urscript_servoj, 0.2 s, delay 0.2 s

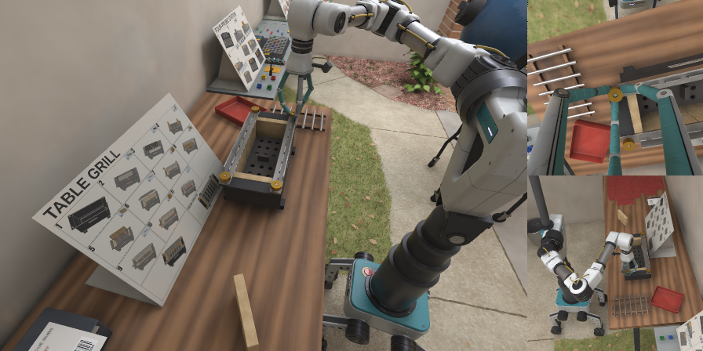R joints 107 51 -88 121 103 -97 16, 515 -188 993, -1 0 -100, 59 81 0, 20, tips 0 -15 198, 14 8 199, -15 8 199. Torso joints 292. Base. Camera 362 583 1462, 22 -68 -70, -94 -34 3
servoj([1.8738, 0.8978, -1.5274, 2.1115, 1.8016, -1.6869, 0.2863])
rq_move(226)
set_thumb([0.000, -0.015, 0.198])
set_index([0.014, 0.008, 0.199])
set_middle([-0.015, 0.008, 0.199])
set_torso([0.292])
set_base([0.000, 0.000, 0.0000])

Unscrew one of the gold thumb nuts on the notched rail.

servoj([1.8240, 0.8930, -1.4646, 2.1070, 1.7871, -1.7236, -0.8041])
rq_move(223)
set_thumb([0.000, 0.010, 0.188])
set_index([-0.018, -0.011, 0.184])
set_middle([0.018, -0.009, 0.183])
set_base([0.000, 0.000, 0.0002])
